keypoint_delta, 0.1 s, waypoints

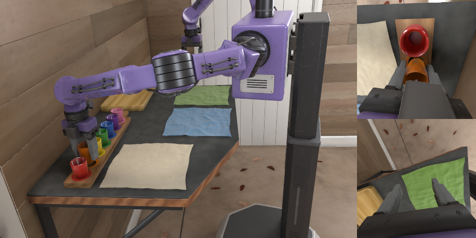R 41 398 1539, 0 100 0, 96 0 -29, 70. L -326 485 831, 0 100 0, -94 0 33, 47. Base. Camera 540, -3 42 91, 100 8 0

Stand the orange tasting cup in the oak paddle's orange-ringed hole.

R500500500 L501509500505500498497499501 B500500500
